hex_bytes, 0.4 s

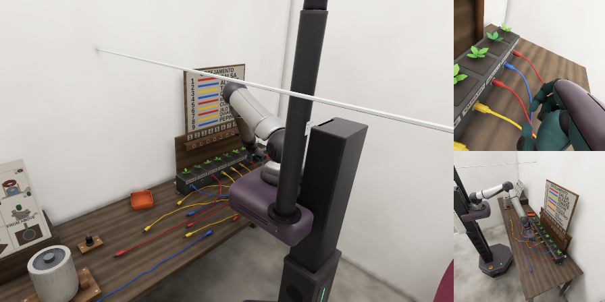R 166 725 1399, -17 96 21, 75 -1 66, 10, tips 18 29 107, 18 65 108, 6 44 74, -10 41 66, -21 39 60. Base. Camera 834, 1 43 90, 100 -3 0

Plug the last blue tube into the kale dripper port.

8008007FF800800800E4B8008008008008008008008008008008008008008008008008F8800
